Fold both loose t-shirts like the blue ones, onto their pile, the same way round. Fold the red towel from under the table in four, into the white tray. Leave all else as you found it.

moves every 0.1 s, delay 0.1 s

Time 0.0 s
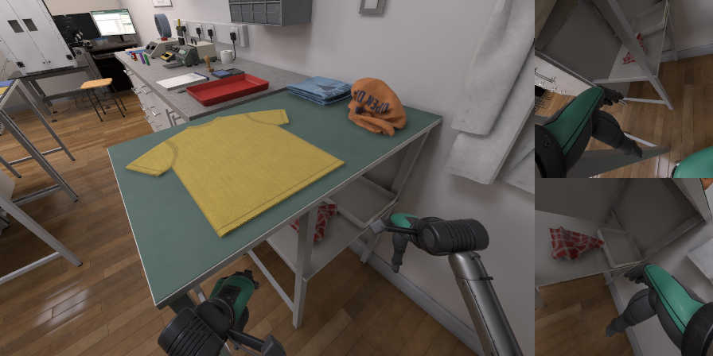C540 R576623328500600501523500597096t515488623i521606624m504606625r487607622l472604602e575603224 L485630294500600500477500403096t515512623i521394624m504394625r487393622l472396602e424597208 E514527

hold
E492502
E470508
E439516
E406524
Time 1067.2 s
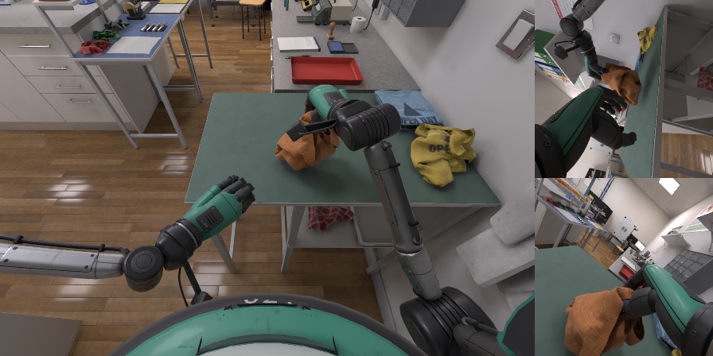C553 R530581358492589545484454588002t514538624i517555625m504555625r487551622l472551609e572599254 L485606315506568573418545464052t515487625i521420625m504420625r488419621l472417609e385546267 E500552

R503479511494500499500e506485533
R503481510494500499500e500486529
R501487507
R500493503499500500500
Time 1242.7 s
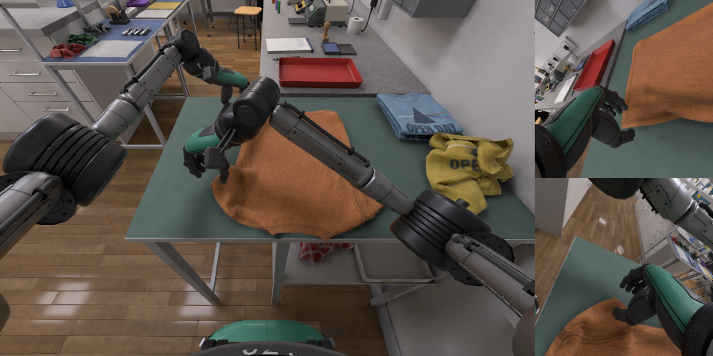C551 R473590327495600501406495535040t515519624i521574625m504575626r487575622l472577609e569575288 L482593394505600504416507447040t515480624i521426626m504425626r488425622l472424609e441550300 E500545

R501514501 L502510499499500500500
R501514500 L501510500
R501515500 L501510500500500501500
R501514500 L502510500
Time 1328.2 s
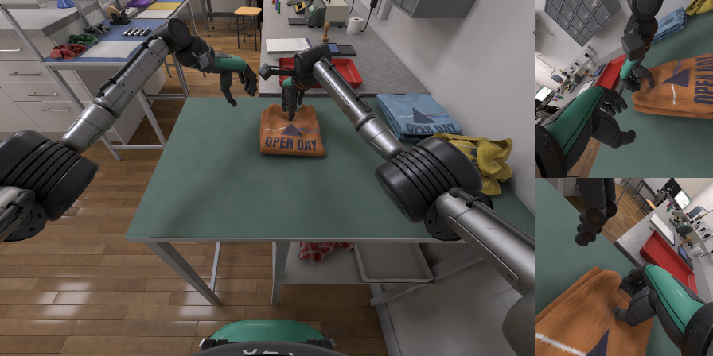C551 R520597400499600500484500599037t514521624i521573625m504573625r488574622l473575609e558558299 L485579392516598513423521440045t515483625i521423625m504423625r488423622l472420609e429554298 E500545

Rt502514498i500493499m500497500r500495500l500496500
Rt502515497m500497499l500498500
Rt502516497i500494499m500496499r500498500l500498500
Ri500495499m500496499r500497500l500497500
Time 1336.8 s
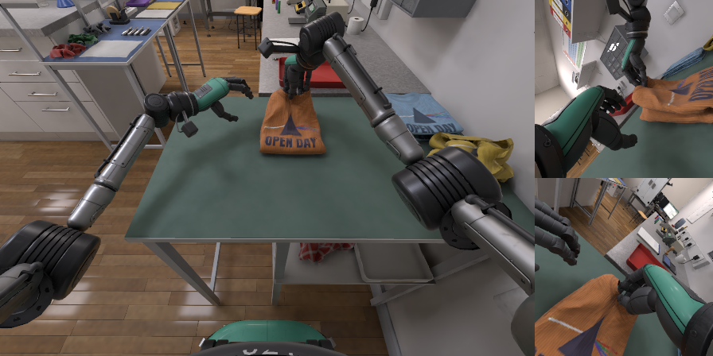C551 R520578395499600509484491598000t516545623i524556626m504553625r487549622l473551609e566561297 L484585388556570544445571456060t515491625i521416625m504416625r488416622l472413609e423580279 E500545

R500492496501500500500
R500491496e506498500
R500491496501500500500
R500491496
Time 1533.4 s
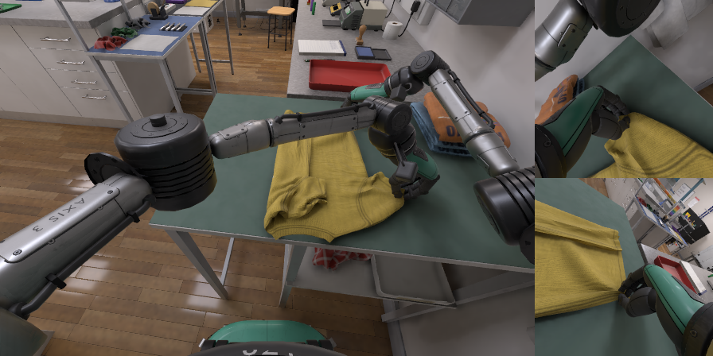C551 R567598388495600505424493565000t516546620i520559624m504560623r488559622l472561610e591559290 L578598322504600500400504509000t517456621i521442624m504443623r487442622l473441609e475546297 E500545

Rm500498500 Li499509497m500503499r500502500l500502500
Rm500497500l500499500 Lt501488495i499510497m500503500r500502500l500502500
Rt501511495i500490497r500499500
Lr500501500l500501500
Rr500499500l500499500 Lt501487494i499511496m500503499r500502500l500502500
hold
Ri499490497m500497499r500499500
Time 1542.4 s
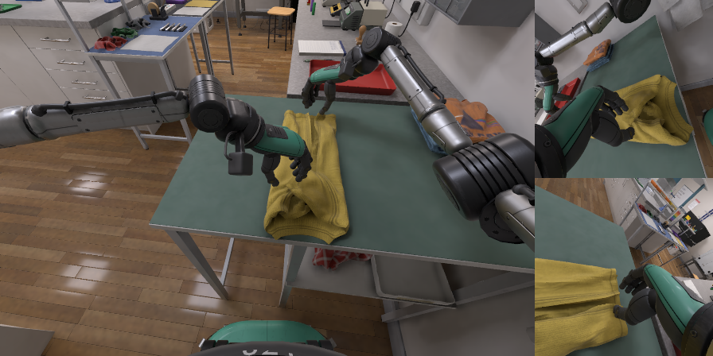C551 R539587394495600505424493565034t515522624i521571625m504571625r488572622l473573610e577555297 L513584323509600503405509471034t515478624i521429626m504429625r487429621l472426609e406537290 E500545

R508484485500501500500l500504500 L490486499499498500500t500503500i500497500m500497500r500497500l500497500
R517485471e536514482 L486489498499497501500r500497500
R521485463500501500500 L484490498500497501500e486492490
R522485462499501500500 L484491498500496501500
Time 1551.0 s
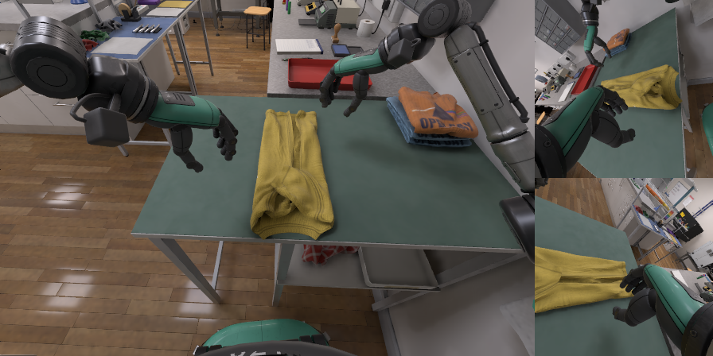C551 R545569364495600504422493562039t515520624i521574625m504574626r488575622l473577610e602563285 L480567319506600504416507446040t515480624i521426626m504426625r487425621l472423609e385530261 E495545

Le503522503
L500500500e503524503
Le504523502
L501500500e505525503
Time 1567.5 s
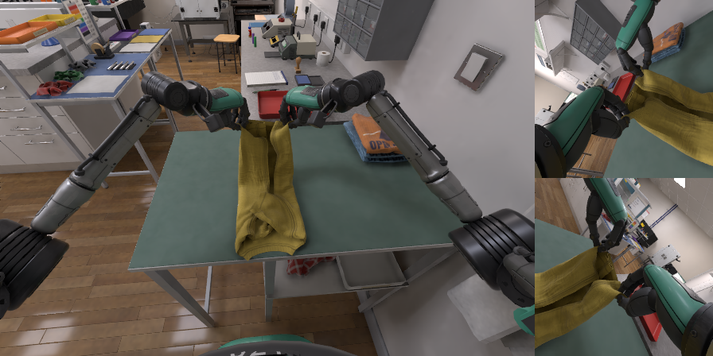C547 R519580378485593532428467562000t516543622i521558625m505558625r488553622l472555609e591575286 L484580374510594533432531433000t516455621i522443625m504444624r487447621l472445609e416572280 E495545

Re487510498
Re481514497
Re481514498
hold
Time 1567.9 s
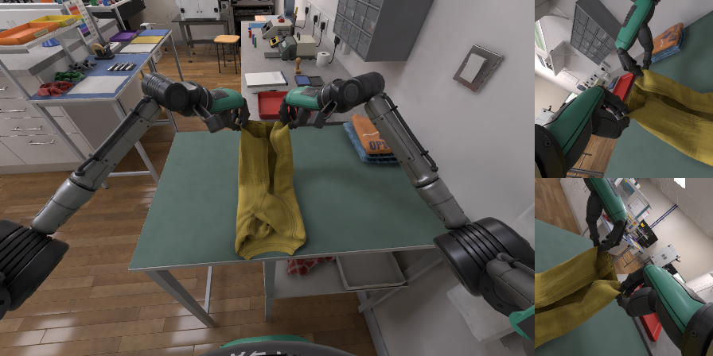C547 R519580378485593532428467562000t516543622i521558625m505558625r488553622l472555609e587579286 L484580374510594533432531433000t516455621i522443625m504444624r487447621l472445609e416572280 E495545

L500499499
hold
hold
hold
hold
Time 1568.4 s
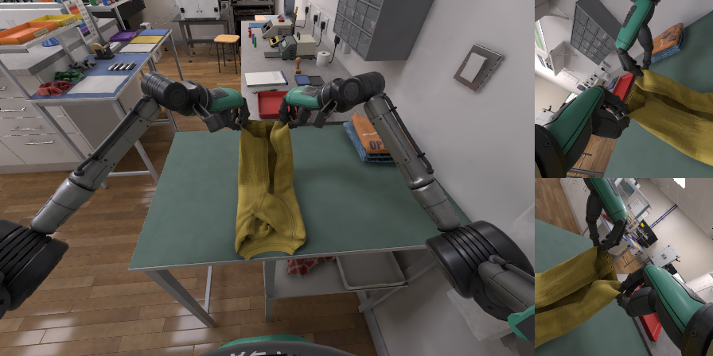C547 R519580378485593532428467562000t516543622i521558625m505558625r488553622l472555609e584581285 L484580374510594533432531433000t516455621i522443625m504444624r487447621l472445609e416572280 E495545

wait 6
R501498492501501500500 L501498493501500500500
R501497484503501500500 L502496485503500500500
R501496481504501501500 L502496481504500500500
R502496481504502501500 L502495481505500500500
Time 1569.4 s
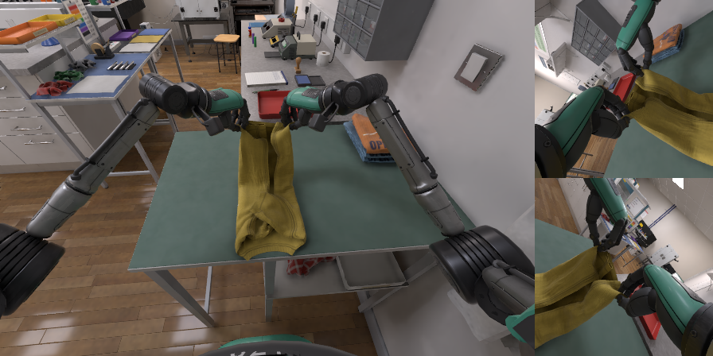C547 R520579374486593534429466562000t516543622i521558625m505558625r488553622l472555609e586582283 L484579371510593535432532434000t516455621i522443625m504444624r487447621l472445609e415573277 E495545

R502496482504502501500 L502496483505500500500
R502497483504501501500e505509484 L502497484504500500500
R501497483504501501500 L501498483504500501500
R501498482504501500500 L501498482504500501500
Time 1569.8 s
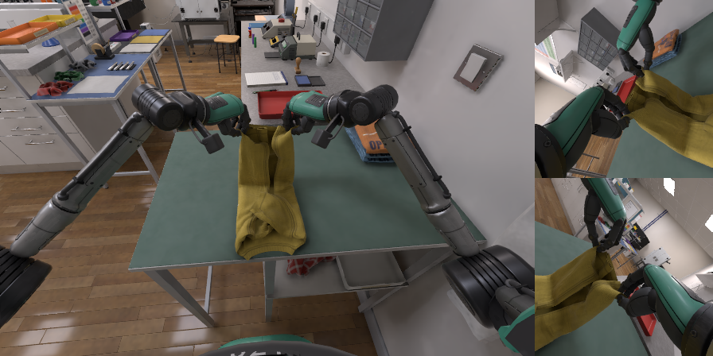C547 R521578367485590541431461561000t516543622i521558625m505558625r488553622l472555609e589586276 L485578364510590542432537436000t516455621i522443625m504444624r487447621l472445609e411576273 E495545

R501498482505501500500 L501497482504500500500
R501497482505501501500 L501497482504500500500
R501498482504502501500 L501498482504500500500
R501498484504502501500 L501498484504500500500
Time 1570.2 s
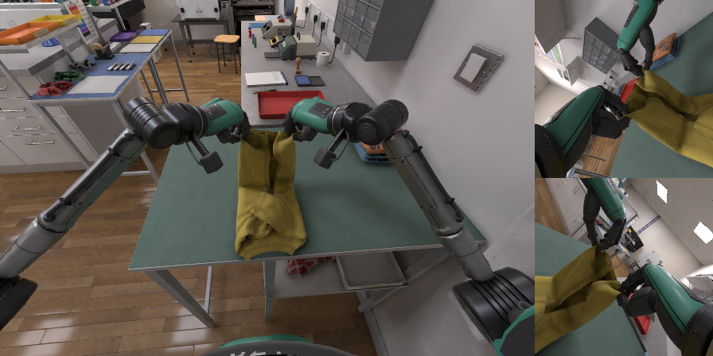C547 R521577360485587548433456559000t516543622i521558625m505558625r488553622l472555609e592589269 L485577356509587548432540439000t516455621i522443625m504444624r487447621l472445609e408578267 E495545

R500498490 L501499490503500501500
hold
hold
hold
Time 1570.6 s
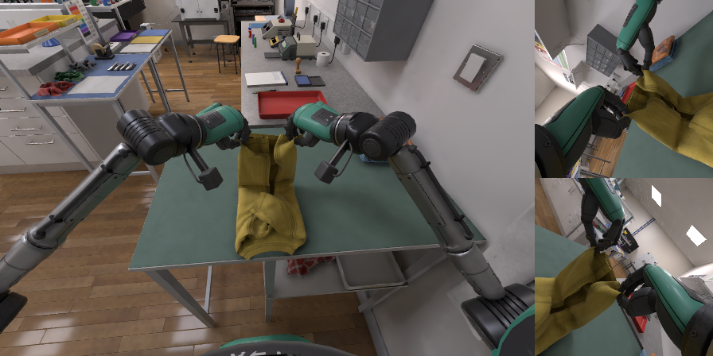C547 R521576355485585551434453559000t516543622i521558625m505558625r488553622l472555609e593591265 L486576352508585552432542440000t516455621i522443625m504444624r487447621l472445609e406579264 E495545

hold
hold
hold
L500499500
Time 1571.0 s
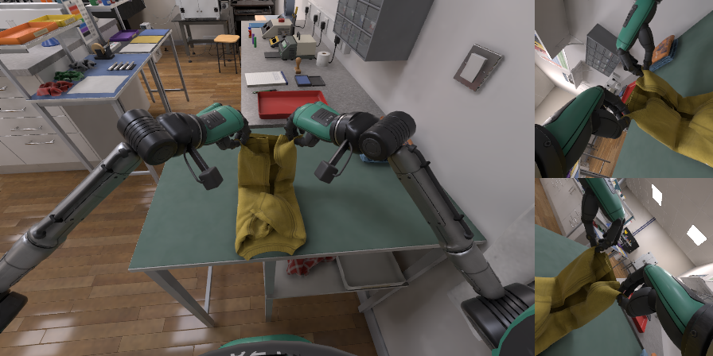C547 R521576355485585551434453559000t516543622i521558625m505558625r488553622l472555609e593591264 L486576352508585551432542440000t516455621i522443625m504444624r487447621l472445609e406579264 E495545

hold
R500500499
R501503493502500500500 L500502493501500500500
R502506485504500500500 L500506484503500500500
R502507480504500501500 L501507480505500500500
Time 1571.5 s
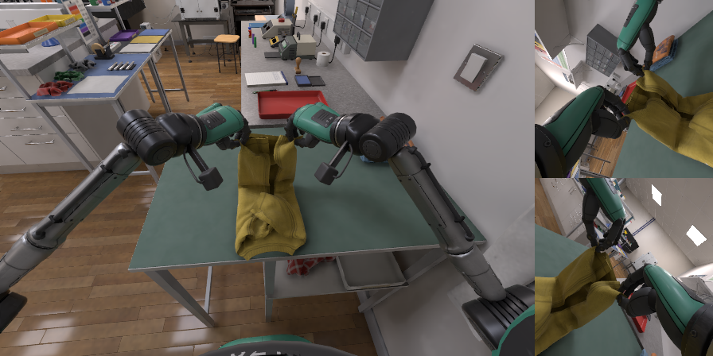C547 R522577353485584552434452558000t516543622i521559625m505558625r488553622l472555609e595592260 L486577350508585552432543441000t516455621i522443625m504444624r487447621l472445609e405580261 E495545

R501507479504500501500 L501507479505500500500
R501507480505500500500 L501507480504500500500
R502507481505500500500 L501508482504500500500
R501505488 L500505488503500501500
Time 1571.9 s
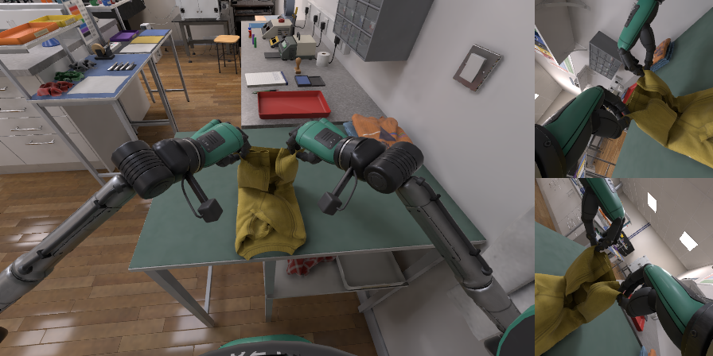C547 R522580346484580557435448555000t516543622i521559625m505558625r488553622l472555609e597593252 L486580343508581558432547444000t516455621i522443625m504444624r487447621l472445609e403583255 E495545

L500502495
R500500500
hold
hold
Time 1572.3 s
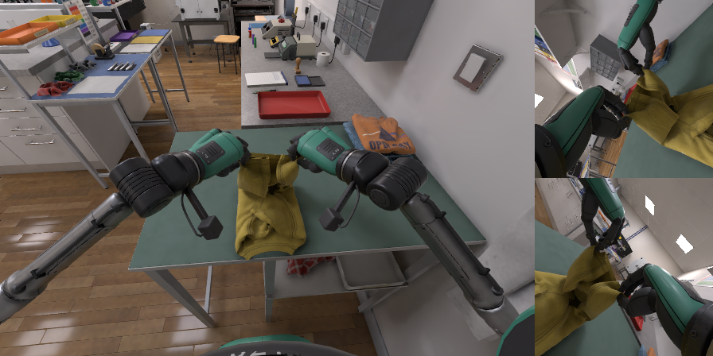C547 R522581343484579559435447554000t516543622i521559625m505558625r488553622l472555609e598593247 L486581339507580560431548445000t516455621i522443625m504444624r487447621l472445609e402583251 E495545

hold
R500500499
R500501500 L500500500
Re499495495 Le500495495
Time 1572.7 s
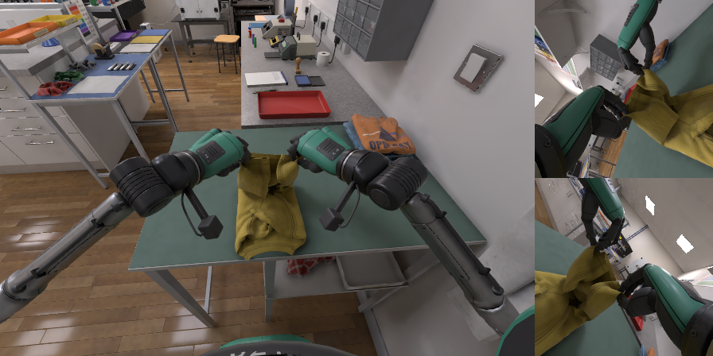C547 R522581343484579559435447554000t516543622i521559625m505558625r488553622l472555609e598593247 L486581340507580560431547445000t516455621i522443625m504444624r487447621l472445609e402583251 E495545

Re499489492 Le501491492
Re499486490 Le501488491
Re500488491 Le500490492
R500500499 L500500499
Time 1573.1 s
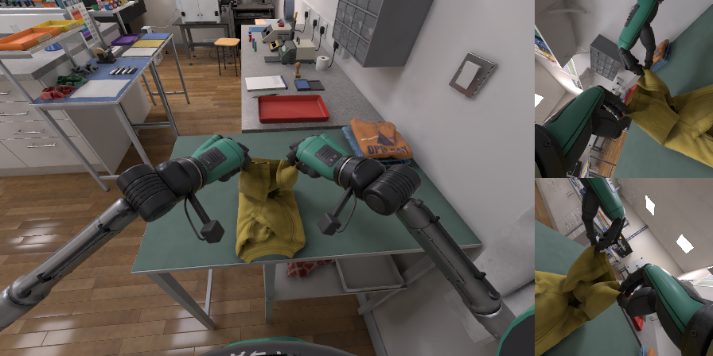C547 R522585344484579559435447554000t516543622i521559625m505558625r488553622l472555609e598594245 L486585341508580560431547445000t516455621i522443625m504444624r487447621l472445609e402585250 E495545

hold
hold
hold
R500499500
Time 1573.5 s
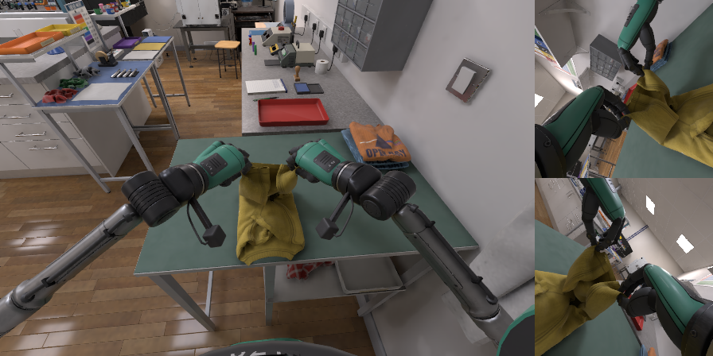C546 R522588344484579559435447554000t516543622i521559625m505558625r488553622l472555609e598594244 L486587341507580560431547445000t516455621i522443625m504444624r487447621l472445609e402585249 E495545

hold
R500500498 L500500498
R501504493502500500500 L500504493502500500500
R501508488503499500500 L500508488503500500500
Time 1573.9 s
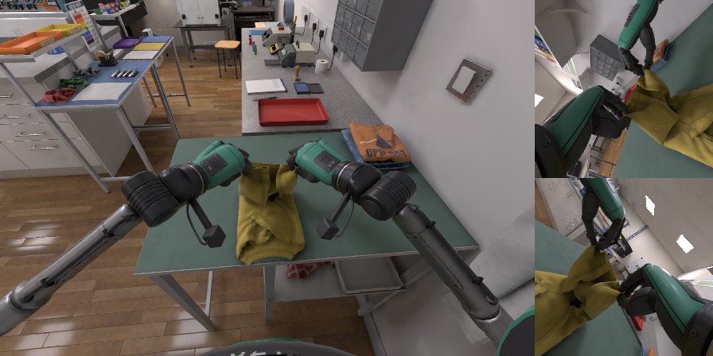C546 R522588343484579560435446554000t516543622i521559625m505558625r488553622l472555609e598594244 L486588340507580560431548445000t516455621i522443625m504444624r487447621l472445609e402585249 E495545

R501510485503499500500 L501510485503500500500
R502510485503500500500 L501510485503500500500
R502510485504500500500 L501510485503500500500
R501510486503500500500 L500510486503500500500
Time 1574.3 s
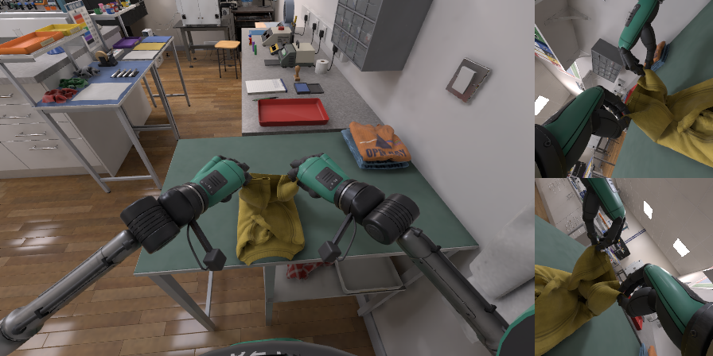C546 R523592337484576563434444550000t516543622i521559625m505558625r488553622l472555609e599593235 L487592334507577564431550448000t516455621i522443625m504444624r487447621l472445609e402587242 E495545

R501510486503500500500 L501510486503500500500
R501510486503500501500 L501510486503500500500
R501510486503500501500 L500510487503500500500
R501510488503500500500 L500510488503500500500
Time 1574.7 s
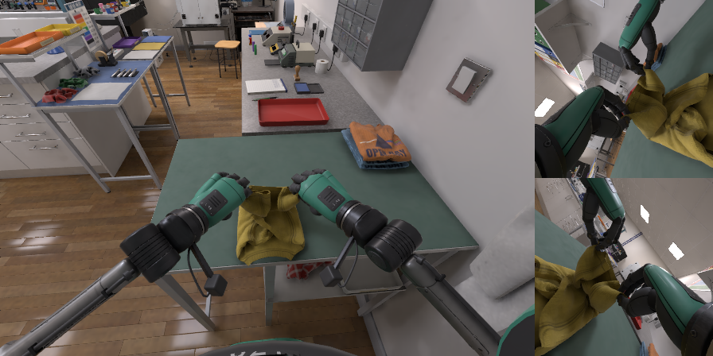C546 R523597331483573567435441548000t516543622i521559625m505558625r488553622l472555609e600592225 L487596328508574567431553450000t516455621i522443625m504444624r487447621l472445609e402588233 E495545

R501510489503500500500 L501510489503500501500
R501511489503500500500 L501511489503500501500
R502511489503500500500 L501511489503500500500
R502511488502500500500 L501511489503500500500
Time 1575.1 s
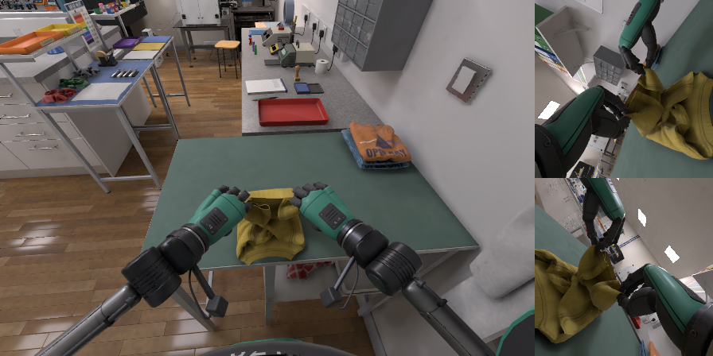C546 R524601326483569570435439545000t516543622i521559625m505558625r488553622l472555609e599590216 L487601323507571571430554453000t516455621i522443625m504444624r487447621l472445609e403589224 E495545

R501511488502500500500 L500510489502499500500
R501510489503500500500 L500510489502499500500
R500511490503500501500 L501510490503500500500
R500511492502500501500 L500511492503500501500
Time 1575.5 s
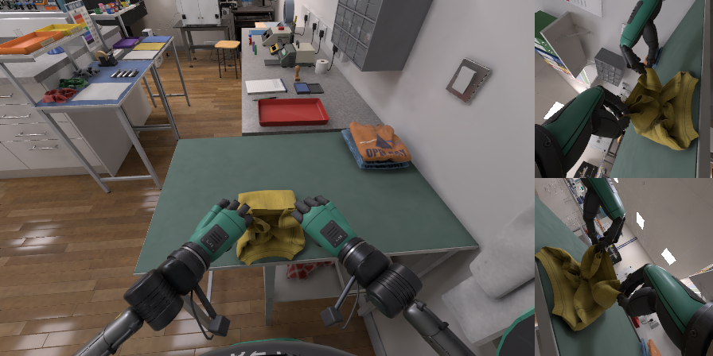C546 R525606322483566573435437542000t516543622i521559625m505558625r488553622l472555609e598587209 L488606318507568573431556455000t516455621i522443625m504444624r487447621l472445609e406590215 E495545

R500511492502500500500 L500512492502500501500
R500510493502500500500 L500511493502500500500
R500506495 L500506496
hold
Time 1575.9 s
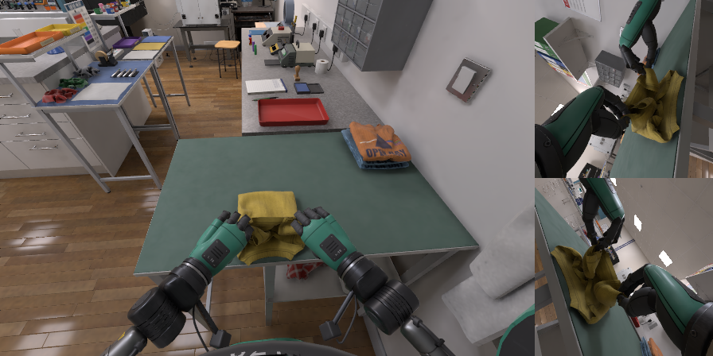C546 R525610318483564575435435540000t516543622i521559625m505558625r488553622l472555609e596586204 L488610315507565576430557457000t516455621i522443625m504444624r487447621l472445609e409591207 E495545

L500500500
R500500501
hold
hold
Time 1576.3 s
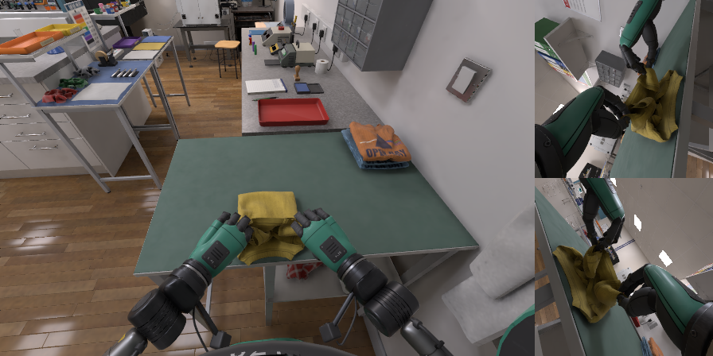C546 R525610318483564575436435540000t516543622i521559625m505558625r488553622l472555609e596586204 L488610315507565576430557457000t516455621i522443625m504444624r487447621l472445609e410591206 E495545

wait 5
R501504497504500500500 L500503497504500500500
R501508494508500501500 L499507494508500501500
R501509492509500501500 L499509492509500501500
R501509491509500501500 L499509492509500501500
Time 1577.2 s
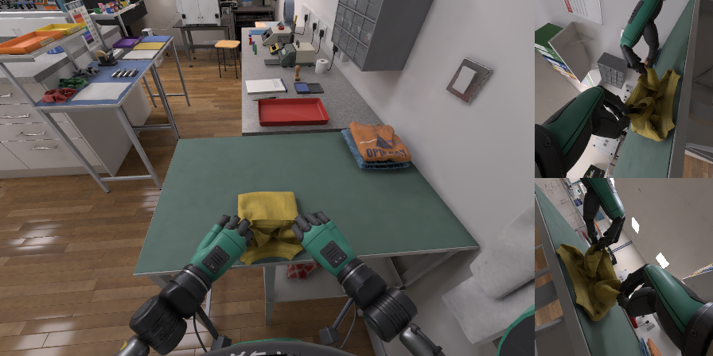C546 R525612317482559578436433537000t516543622i521559625m505558625r488553622l472555609e595585201 L488612314507561579430559460000t516455621i522443625m504444624r487447621l472445609e414591201 E495545

R501509493509500501500 L499509494509499501500
R501509495509500500500 L499509495509499501500e547497472
R501508496509500500500 L500509496509500501500
R501507496508500501500 L500508496509500501500
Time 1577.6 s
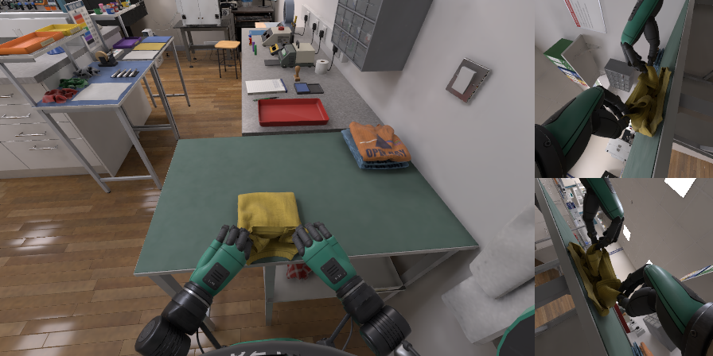C546 R525616315482548586436428527000t516543622i521559625m505558626r488553622l472555609e591585198 L487616311506549587430564468000t516455621i522443625m504444624r487447621l472445609e432591188 E495545

R500505497505500501500 L499505497
hold
L500500500500500500500
R500500501
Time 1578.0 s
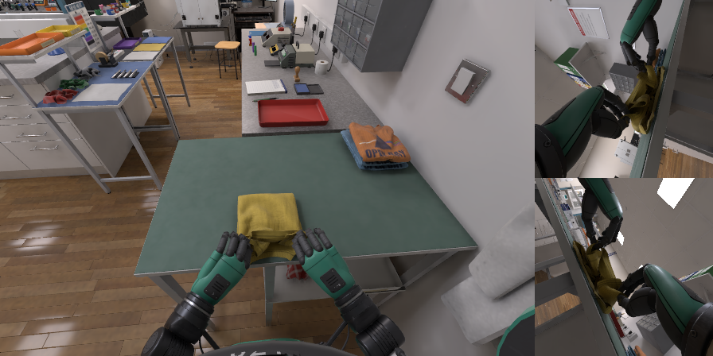C546 R525618314482540590437425521000t516543622i521559625m505558626r488553622l472555609e589586198 L487618310505542590429565474000t516455621i522443625m504444624r487447621l472445609e442591184 E495545

hold
hold
hold
hold
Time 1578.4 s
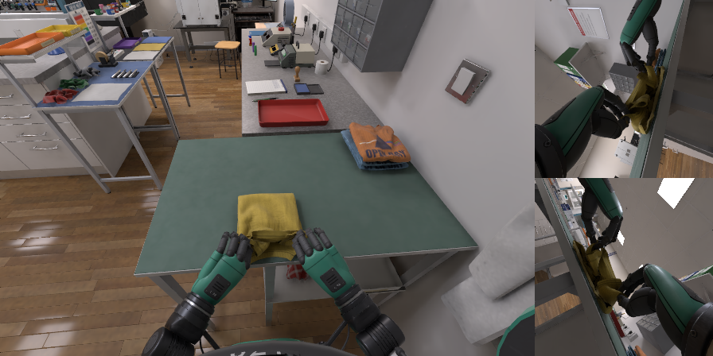C546 R526618314482541589437425521000t516543622i521559625m505558626r488553622l472555609e589586198 L487618310505542590429565474000t516455621i522443625m504444624r487447621l472445609e442591184 E495545

hold
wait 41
R500501496501500500500 L500501497501500500500
R501502493502500500500 L500502493502500500500
R502503492503500500500 L500502492502500500500
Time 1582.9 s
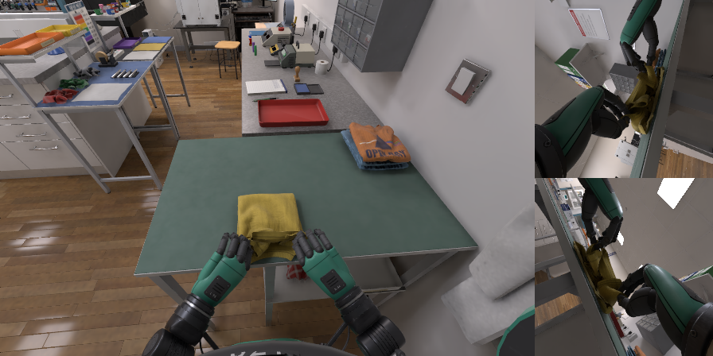C546 R526618312482540590437425520000t516543622i521559625m505558626r488553622l472555609e589586197 L487618309505541591429565474000t516455621i522443625m504444624r487447621l472445609e443590183 E495545

R502502492 L500502493502500500500
L500502495
R500500499 L500500498501500501500
hold
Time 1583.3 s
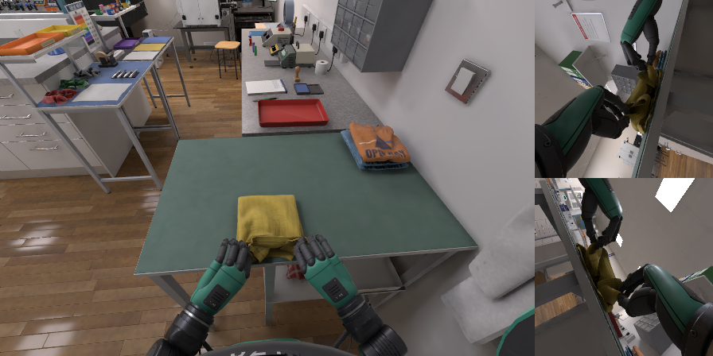C546 R526619310482538591437424519000t516543622i521559625m505558626r488553622l472555609e589585196 L487619307505539592429566476000t516455621i522443625m504444624r487447621l472445609e446588181 E495545

L499500501500500500500
hold
L500500500
hold
Rt502515494
Rt501511496i499490497m500495498r500501500l500501500 Lt501491496i499508497m500502499r500498500l500498500e497500500
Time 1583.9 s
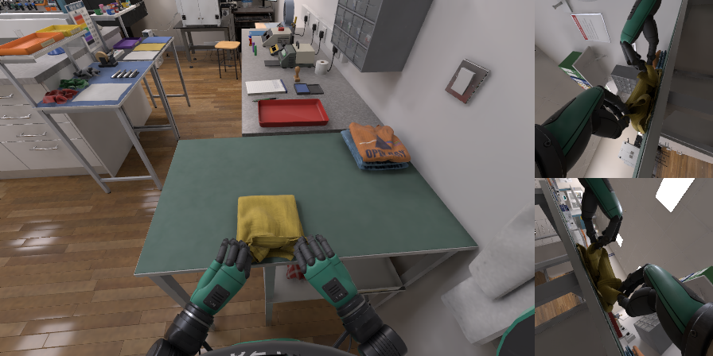C546 R526619310482538591437424519000t516543622i521559625m505558626r488553622l472555609e589585195 L487619307505539592429566476000t516455621i522443625m504444624r487447621l472445609e446589181 E495545

R500499500t500501500i500495499m500498499r500504500l500504500 L500499500t500501500i499503499m500499500r500496500l500496500
R500498500t499487502i500504500m499506500r500507499l500509500 L499498500t500515503i499494500m500492501r500489500l500490500e493500501
R502498499t499491502i500501500m499501500r500505500l500505500 L498497499t500511503i500498500m500496501r500494500l500494500e491499500
R505498496t499487502i500507500m500506500r500508500l500507500 L496497495t500515503i500492501m500492501r500492500l500493500e492497497
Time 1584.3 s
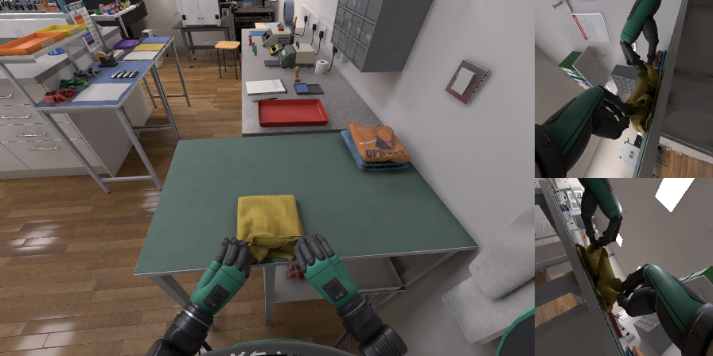C546 R526619310482538591437424519003t515540623i521558625m504559625r488557621l472560609e589584195 L487619307505539592429566476001t515458622i521442625m504442624r487443621l472441610e444589181 E495545

R508497493501499500500t500491501i500507500m500506500r500509500l500507500 L494498491t500510501i500493501m500494501r500493500l500493500e492494493
R511497492r500507500l500507500 L491497490t500507500e490492493
R512496493500500500500 L489496491e490491493
R513496494 L488496492e492491493
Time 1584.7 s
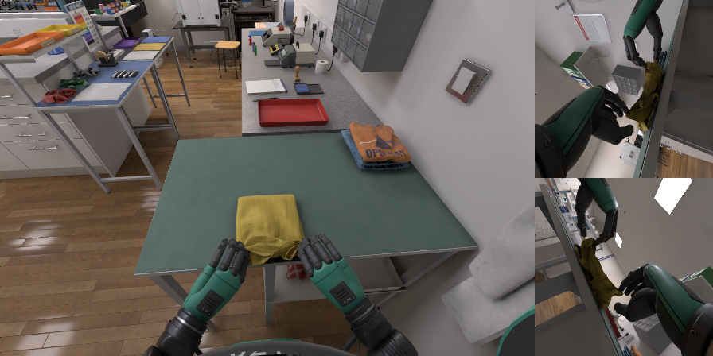C546 R530617307481537591437424518025t515527625i521567625m504567626r488567621l472569609e592580193 L484617303505539592429566476026t515474624i521433626m504433626r487433621l472431610e439585178 E495545

R513496495 L488497493
R509497497 L492497495
R503499499
hold
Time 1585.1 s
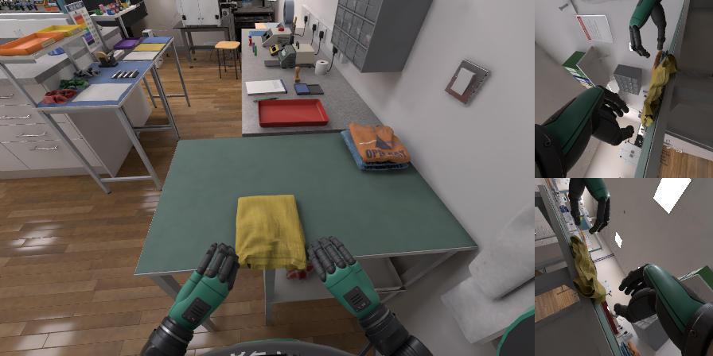C546 R534616305481537591437424518026t515526625i521567625m504567626r488568621l472570609e594578192 L480616301505539592429566476026t515474624i521433626m504433626r487432621l472430610e437583176 E495545

hold
hold
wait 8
R499490510494501500500t500496500i500503500m500504500r500504500l500503500 L497491508494500499500t500502501i500498500m500498500r500498500l500498500
R499481520488501500500t500493500i500507500m500507500r500507500l500507500 L494481516488500499500
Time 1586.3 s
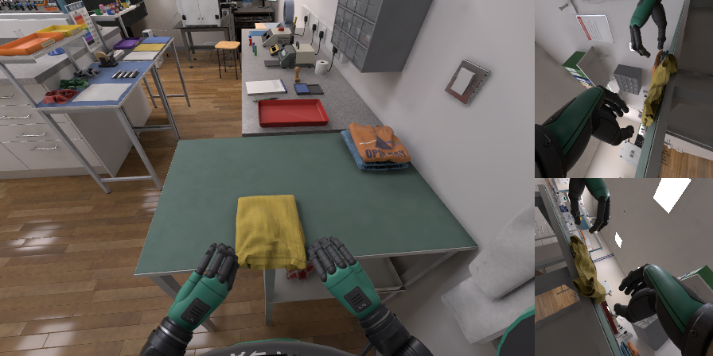C546 R534616305481537591437424518026t515526625i521567625m504567626r488568621l472570609e594578192 L480616301505539592429566476026t515474624i521433626m504433626r487432621l472430610e437583176 E495545

R498477524486501500500 L493476520486500499500t500501500
R497477524486501500500 L493477519487500498500
R498477524487501500500 L494478519487500498500
R498478523487502500500t500498500i500501500m500501500r500501500l500501500 L494479519487500499500
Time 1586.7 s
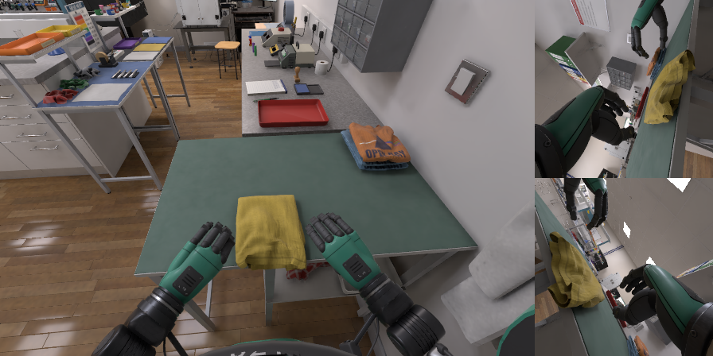C546 R534608314482554582438429533039t515520625i521574625m504574626r488574621l472577609e599578197 L477608308506555583430562464030t515476625i521431626m504431626r487430621l472429609e415583188 E495545

R493483524486504501500t500494500i500505500m500505500r500505500l500505500 L494483524488501498500
R487487526485507501500r500505500 L493488529490502497500
R484489527484508501500e467539532 L491490533492502497500
R483489526484508501500e463537538 L491490534492501497500
